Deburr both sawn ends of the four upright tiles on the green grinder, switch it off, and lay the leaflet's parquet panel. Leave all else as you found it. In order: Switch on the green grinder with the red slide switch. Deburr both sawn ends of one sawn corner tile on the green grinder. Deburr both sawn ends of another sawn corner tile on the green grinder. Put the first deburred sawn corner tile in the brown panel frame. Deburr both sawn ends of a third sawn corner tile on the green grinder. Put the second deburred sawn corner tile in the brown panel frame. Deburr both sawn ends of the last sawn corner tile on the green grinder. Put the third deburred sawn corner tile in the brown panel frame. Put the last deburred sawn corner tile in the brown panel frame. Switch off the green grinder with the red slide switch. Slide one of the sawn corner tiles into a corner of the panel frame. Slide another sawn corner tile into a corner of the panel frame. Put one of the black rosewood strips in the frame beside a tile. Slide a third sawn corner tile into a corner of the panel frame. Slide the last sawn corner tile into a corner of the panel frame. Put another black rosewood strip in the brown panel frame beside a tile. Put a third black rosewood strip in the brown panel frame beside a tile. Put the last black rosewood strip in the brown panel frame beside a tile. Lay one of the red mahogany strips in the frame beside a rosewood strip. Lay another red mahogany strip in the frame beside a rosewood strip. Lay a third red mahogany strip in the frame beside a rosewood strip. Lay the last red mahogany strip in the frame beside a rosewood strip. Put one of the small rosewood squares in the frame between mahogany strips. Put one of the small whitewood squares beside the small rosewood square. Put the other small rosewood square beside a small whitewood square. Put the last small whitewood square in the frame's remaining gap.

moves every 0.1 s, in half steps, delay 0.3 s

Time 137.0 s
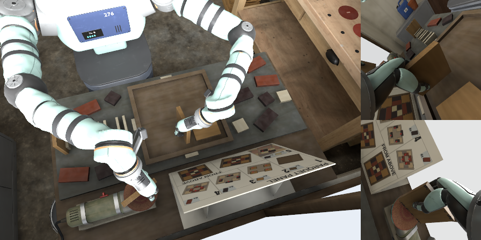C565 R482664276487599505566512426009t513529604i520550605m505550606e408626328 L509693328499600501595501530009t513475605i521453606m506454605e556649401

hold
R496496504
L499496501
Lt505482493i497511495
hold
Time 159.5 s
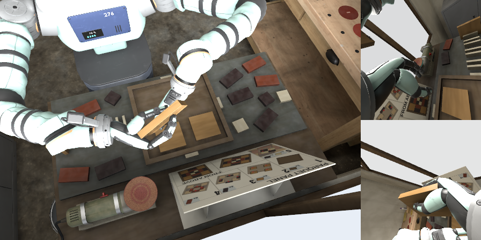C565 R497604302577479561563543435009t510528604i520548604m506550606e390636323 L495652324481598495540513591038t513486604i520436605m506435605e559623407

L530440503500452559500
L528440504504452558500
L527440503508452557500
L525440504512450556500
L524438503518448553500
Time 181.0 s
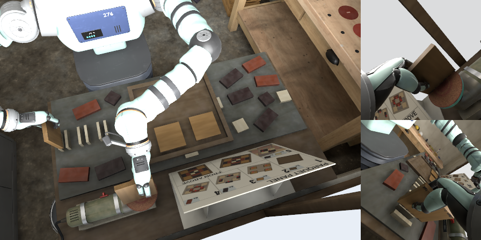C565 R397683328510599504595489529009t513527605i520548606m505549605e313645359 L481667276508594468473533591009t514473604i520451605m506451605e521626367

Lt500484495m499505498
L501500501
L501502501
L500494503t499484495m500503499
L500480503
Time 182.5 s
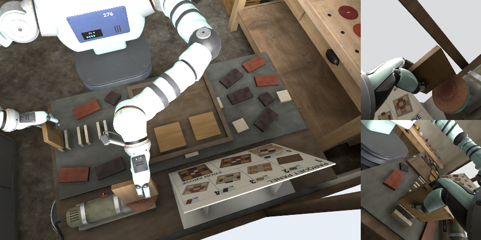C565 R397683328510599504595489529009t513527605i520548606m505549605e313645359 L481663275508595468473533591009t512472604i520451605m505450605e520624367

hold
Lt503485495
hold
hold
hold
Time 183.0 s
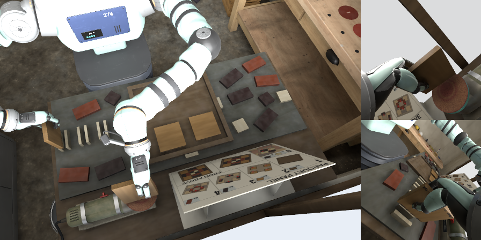C565 R397683328510599504595489529009t513527605i520548606m505549605e313645359 L481663275508594468473533591009t512472604i520451605m505450605e520624367

hold
hold
hold
hold
hold
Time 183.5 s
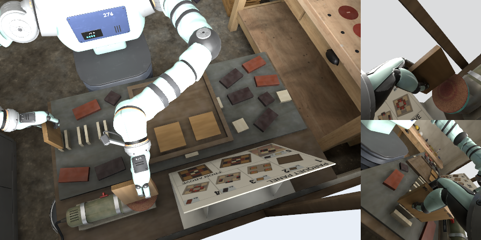C565 R397683328510599504595489529009t513527605i520548606m505549605e313645359 L481663275508595468473533591009t512472604i520451605m505450605e520624367

hold
Rt502519493m500495498
hold
hold
hold
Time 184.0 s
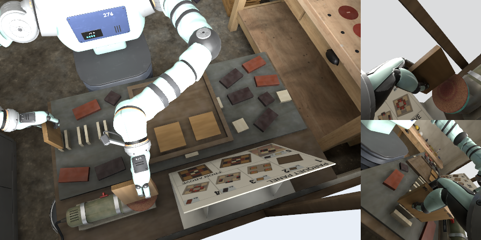C565 R397683328510599504595489529009t513527605i520548606m505549605e313645359 L481663275508595468473533591009t512472604i520451605m505450605e520624367

hold
hold
hold
hold
L505488514
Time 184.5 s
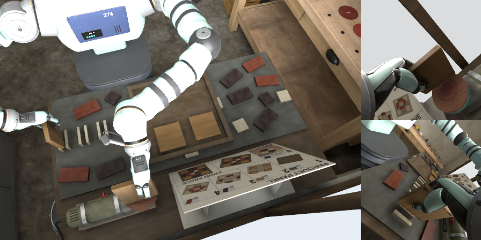C565 R397683328510599504595489529009t512527605i520548606m506550605e313645359 L481663275508595468473533591009t512472604i520451605m505450605e520624367

L508482530
R501490504 L512484559503504500500
R501482504 L519492585508510500500
R503454503 L524498599521526503500
R506426500 L527502602535542503500
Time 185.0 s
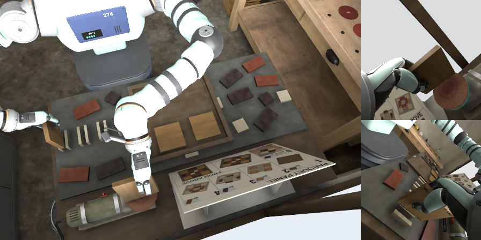C565 R397683328510599504595489529009t512527605i520548606m506550605e313645359 L481661277508594468473533590009t512472604i520451605m505450605e523623368

R522408491499502501500 L526508601544556507500
R539404478500504500500t504519493m499493497 L524514599543566510500
R566430460501512501500 L524520596535568512500
R589464447500522506500 L523526598526568514500
R602484441498532507500 L523532598518566514500
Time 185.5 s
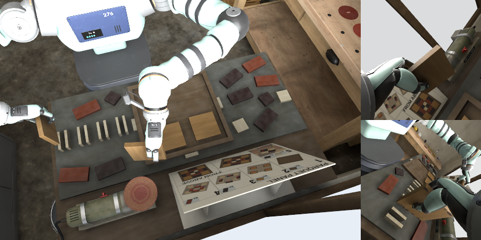C565 R399669327510599503595490529009t512527605i520548606m506550605e314638356 L487662303500599489501511599009t512472604i520451605m505450605e542620383

R605492441497540505500 L523532600509566513500
R604496442497544505500 L523530603499566511500
R604496442497546508500 L521532605491566508500
R604496442497544508500 L518536602483564502500
R602498441495544507500 L519540596479556500500e521518572
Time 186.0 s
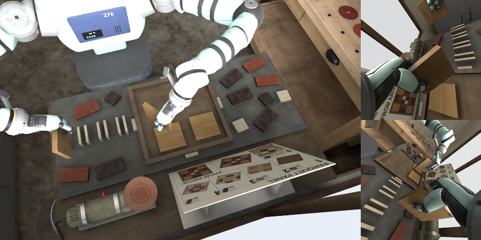C565 R425659310504600502600496503009t513527605i520548606m505550605e339639333 L493672333491599513565496576009t513472604i520451605m505450605e559630405

R603498438495544507500 L514554576483540499500
R603498438495544507500 L507564553490524498500
R603500438495544507500 L504550529496512498500
R600500438495544507500 L501528510
R597502440495542507500 L497512503
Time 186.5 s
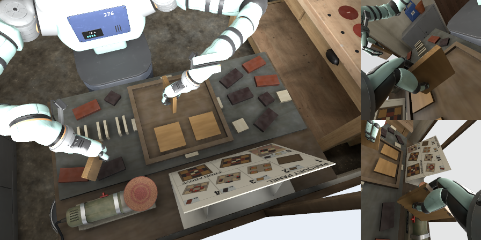C565 R454659294495600502593505462009t513527605i520548606m505550605e370633322 L498685356494600500593505537009t513472604i520451605m505450605e564637423

R589506447497540505500
R557518468496530504500
R523528487494520503500
R502520496
R494508500
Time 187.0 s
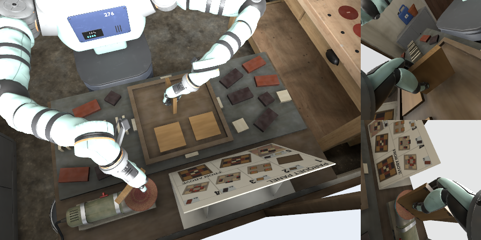C565 R480660278488599505571512431009t513527605i520548606m505550605e405627327 L498691358495600499594505534009t513472604i520451605m505450605e564639423

hold
hold
hold
hold
R494498503 L496496501
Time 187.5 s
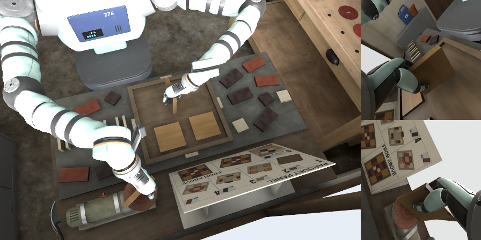C565 R481664276488599503567510426009t513527605i520548606m505550605e406629328 L498691358495600499594505534009t513472604i520451605m505450605e564639423

R492498500 L494496500
R493496501
hold
hold
hold
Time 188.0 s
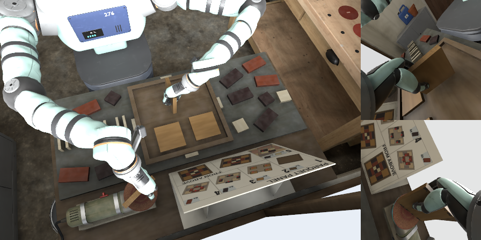C565 R481664276488599503567510426009t513527605i520548606m505550605e406629327 L498691358495600499594505534009t513472604i520451605m505450605e564639423

hold
hold
hold
R499496499504500502500t505519493i497489496
R502496496510502502500
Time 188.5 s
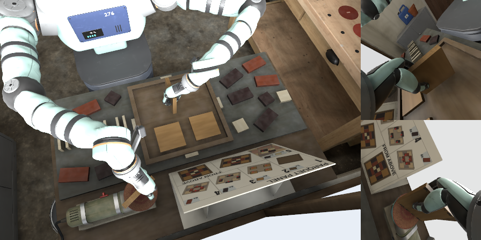C565 R481664276488599503567510426009t513527605i520548606m505550605e406629327 L498691358495600499594505534009t513472604i520451605m505450605e564639423

R501496499510502502500
R500498500505500503500
R497498503
R494500503500500500500
R494502503
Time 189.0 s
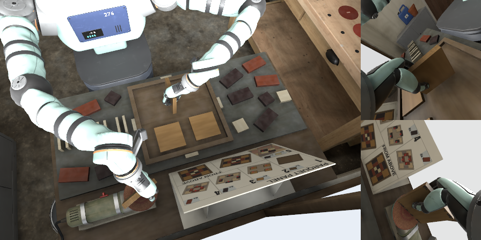C565 R482664276486599509566516427009t514528605i519549607m505549605e412628330 L498691358495600499594505534009t513472604i520451605m505450605e564639423

R496502504t502519493
R496502504
R496502504
hold
R494498503
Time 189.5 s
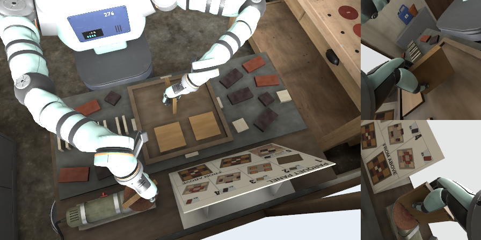C565 R482665275486598510566517427009t514528605i519549607m505549605e412629330 L498691358495600499594505534009t513472604i520451605m505450605e564639423

R494498503 Lt503484494m500506498
R496498504
R496498504t501518493
R496498504
R496498504
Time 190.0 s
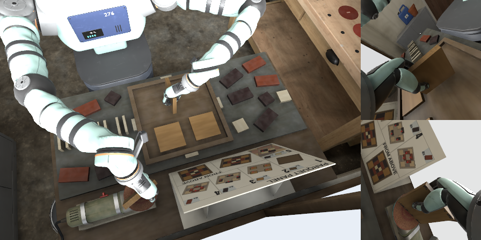C565 R482666275486599510566517427009t514528605i519549607m505549605e412629330 L498691358495600499594505534009t513472604i520451605m506450605e564639423

R496498504
hold
hold
hold
R496498504
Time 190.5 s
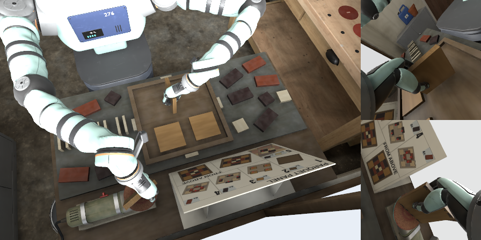C565 R482667276486599510566517427009t513528605i519549607m505549605e411629330 L498691358495600499594505534009t513472604i520451605m506450605e564639423

hold
R494498503
hold
R496498504
hold
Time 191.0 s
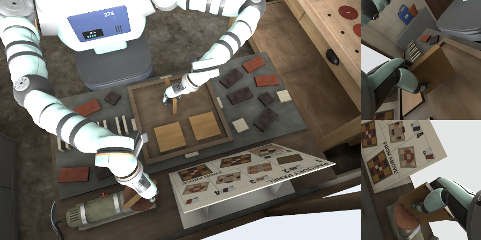C565 R481667276486599510566517427009t513528604i519549607m505549605e411630329 L498691358495600499594505534009t513472604i520451605m506450605e564639423

R496498504
hold
R497498503
R497500503
hold
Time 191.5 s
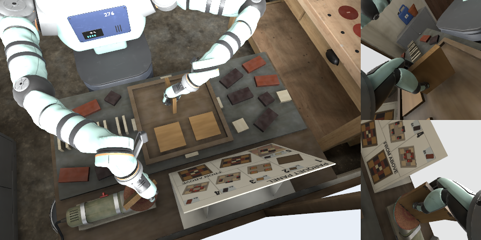C565 R481667276486599510566517427009t513528604i519549607m505549605e411630329 L498691358495600499594505534009t513472604i520451605m506450605e564639423

Rt503517494i499489496m500492496
hold
hold
R496494504499500499500t506517494m499490495
R494490505496500496500
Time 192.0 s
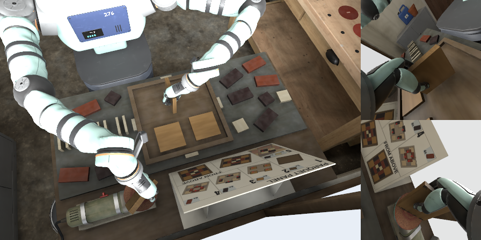C565 R481667276486598510566517427009t510528604i519548606m505551606e411630329 L498691358495600499594505534009t513472604i520451605m506450605e564639423

R490486507485500484500
R487482509476502473500
R482486513472500469500
R482490516472500469500
R486492515476500473500
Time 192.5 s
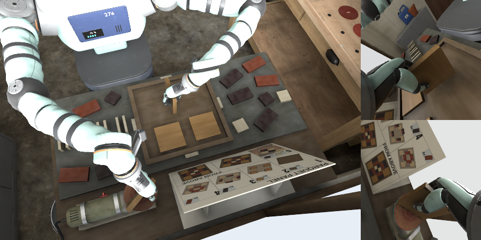C565 R481666276493600502567506426009t512528604i521548606m506550605e399631325 L498691358495600499594505534009t513472604i520451605m506450605e564639423

R491494511483498481500
R495496507493498490500
R497496503499500496500
R497496503
hold
